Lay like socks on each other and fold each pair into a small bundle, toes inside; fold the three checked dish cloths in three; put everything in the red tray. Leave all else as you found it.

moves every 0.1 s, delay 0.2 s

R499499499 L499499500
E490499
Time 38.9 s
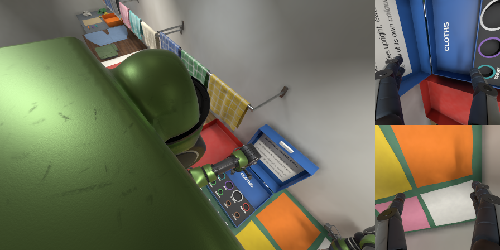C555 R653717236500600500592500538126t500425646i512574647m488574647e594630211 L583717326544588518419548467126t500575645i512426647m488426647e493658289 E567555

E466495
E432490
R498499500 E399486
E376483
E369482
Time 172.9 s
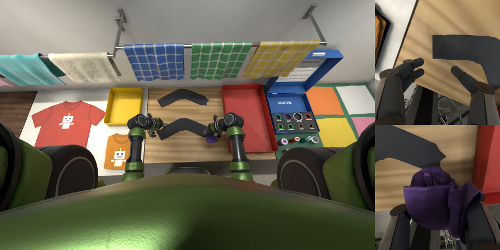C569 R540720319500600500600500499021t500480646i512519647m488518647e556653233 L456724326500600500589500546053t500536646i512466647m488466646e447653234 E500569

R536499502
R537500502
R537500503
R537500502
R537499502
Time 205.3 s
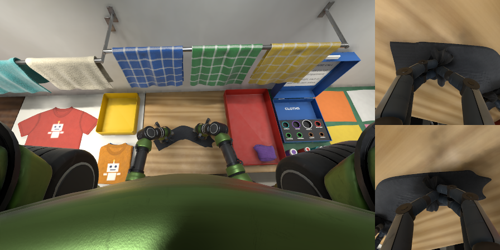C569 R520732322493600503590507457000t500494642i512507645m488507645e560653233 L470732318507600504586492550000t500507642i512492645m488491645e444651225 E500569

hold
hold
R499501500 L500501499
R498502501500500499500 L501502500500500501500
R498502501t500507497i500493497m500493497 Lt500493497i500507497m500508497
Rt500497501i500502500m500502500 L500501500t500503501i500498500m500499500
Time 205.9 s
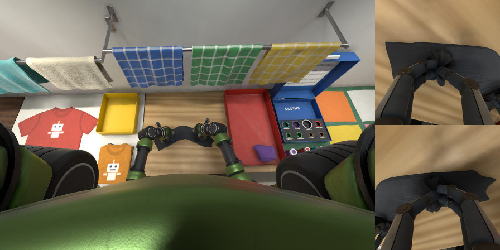C569 R520733323493600503590507457000t500494642i512507645m488507645e560653234 L470733318507600504586492550000t500507642i512492645m488491645e444651226 E500569

R502500498t500490503i500507502m500508502 L498501498t500509503i500493502m500495501
R504500497501500501500t500489504i500509502m500509502 L496500497t500511503i500491502m500493501
R506500496t500486503i500510502m500510502 L495500496500500499500t500513503i500490502m500491502
R507500496t500489502i500506501m500506501 L494499496t500510502i500494501m500495501
R507499497t500488500i500506500m500506500 L494500495t500511501i500492500m500494500
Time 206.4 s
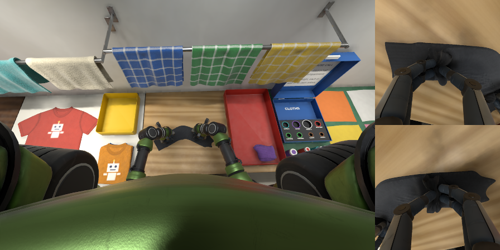C569 R520734323494600503590507457008t500487644i512512646m488513646e560653234 L470734318506600504586493550009t500513644i512487646m488487646e444651226 E500569

R506499497t500492500i500505500 L494500496t500506500i500493500m500495500
R506499497500500501500t500491500i500508500m500507500 L494500496501500499500i500490500m500492500
R506500496t500498500i500507500m500506500 L494499496i500490500m500491500
R507500496501500501500i500506500m500506500 L494499496t500502499i500489500m500490500
R507499496t500499500i500506500m500506500 L494499496t500503500i500490500m500490500
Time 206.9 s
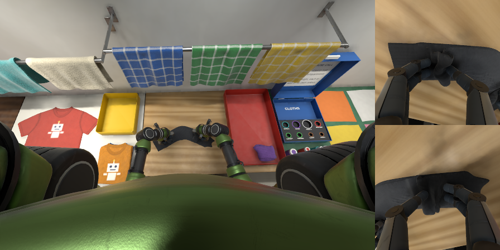C569 R522734322493600504590508457032t500472646i512521647m488521647e560652232 L467734317507600504586492550031t500526646i512478646m488479646e445651225 E500569

R507499496501500501500i500507500m500505500 L494500496500500499500t500504500i500491500m500491500
R506499496t500497500i500507500m500504500 L494500495t500505500i500491500m500491500
R506500496t500496500i500508500m500505500 L494500496t500505500m500492500
R507499497i500507500 L494499496501500499500t500505500i500493500m500492500
R507499497500500501500t500496500i500508500m500505500 L494499496t500504500
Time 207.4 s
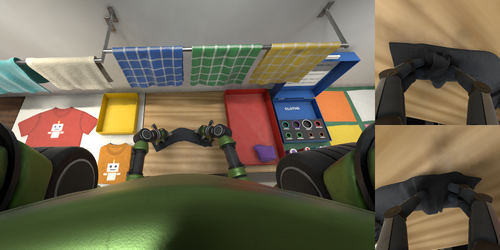C569 R525733320491600505590510457043t500469646i512530646m488529647e559652230 L465733315509600505586490550047t500530646i512466646m488467646e446650223 E500569

R507499496 L493499495m500496500
R508500495i500502500 L492500495i500499501m500499501
R509500495501500501500i500498500m500501500 L491500494i500501501m500500501
R510499495i500496500 L491500494501500499500i500505501m500502501
R510499495 L491500494i500506500m500502500
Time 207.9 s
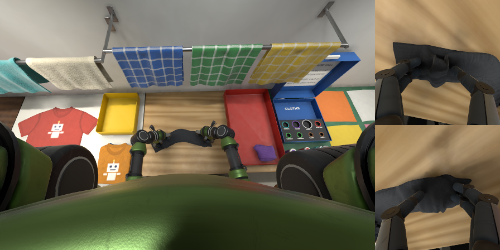C569 R528733319490599505590511457054t500465646i512538646m488534646e559652228 L462733314509599505586489550058t500535646i512459646m488460646e448650221 E500569

L494500496
Lt500494499m500503499
Lt500489498i500506499m500507499
Lt500488498i500506499m500507499
Lt500493499m500506500
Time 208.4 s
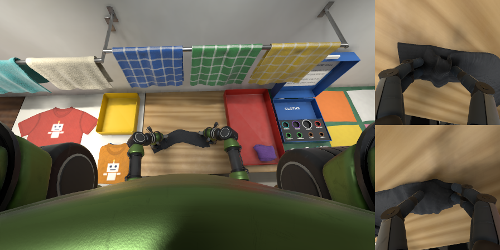C569 R531733317489599506590512458052t500465646i512535646m488534646e557651226 L459733312510599506586488550053t500535646i512465647m488465646e450649220 E500569

Li500503500
Lt500500501
L499500500
hold
hold
L500500500
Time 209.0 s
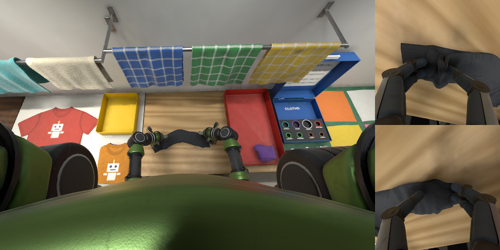C569 R532733317489599505590512458052t500465646i512535646m488534646e557651226 L459733312510599506586488550036t500524645i512471646m488472646e450649220 E500569

Lm500500501
Lt500501501
hold
R500498500500498500500 L501500500499500501500t500497499i500503500m500503499
R499494500499496498500 L502500501498501502500t500491497i500507499m500507498
R499491500498494497500 L503499502498501504500t500485495i500512498m500512497
R498489500498493496500 L503499502498500505500t500483494i500513497m500514497
R495491499498492496500 L504499502498500504500t500486495i500512497m500512497
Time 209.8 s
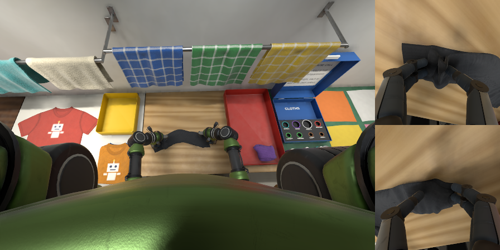C569 R531733317490599505591511459052t500465646i512535646m488534646e557651226 L459733312509599505586489550031t500522644i512474646m488474646e450649221 E500569

R489495499498491495500 L504500501t500490497i500509498m500510498
R485498499498489494500 L504500501t500493499i500508499m500508499
R483500499498489493500 L504500501t500494499i500507499m500507499
R486502498499490494500 L504500502t500492498i500508498m500508498
R491504499 L503500502t500491496i500509497m500509497
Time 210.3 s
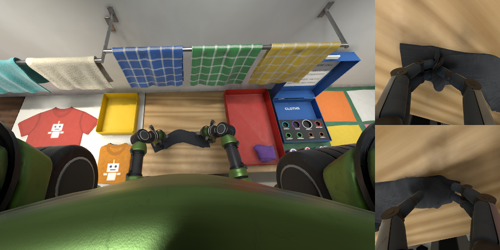C569 R528730317497600501596504471052t500465646i512535646m488534646e559652229 L460733313504600503587495549002t500506640i512487644m488488643e448650222 E500569

R497505499 L503500501
R500505499 L503499501t500491496i500510497
R500505499 L503499501m500509497
R500506499 L503499501t500490496
R500505500 L502500501i500510496m500510496
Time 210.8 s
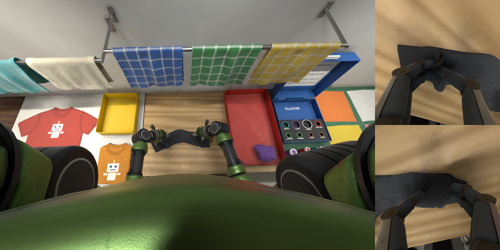C569 R525731317502600500598498479052t500465646i512535646m488534646e560652232 L462733314505600502587495549001t500506641i512487645m488488644e447650222 E500569

Lm500510496
Lt500489495i500511496m500511496
R500500499
hold
hold
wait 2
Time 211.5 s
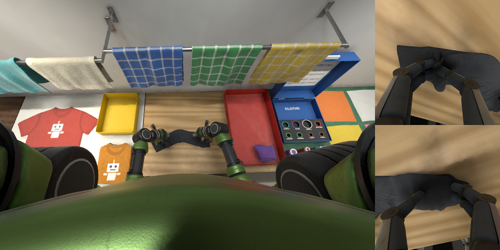C569 R525733317502600500598498479052t500465646i512535646m488534646e560653233 L463733314505600503587495549001t500506642i512487645m488489645e446650223 E500569

R500501500
R500502500
R500502500
R500503499
R500503499
R500503499
R501503499
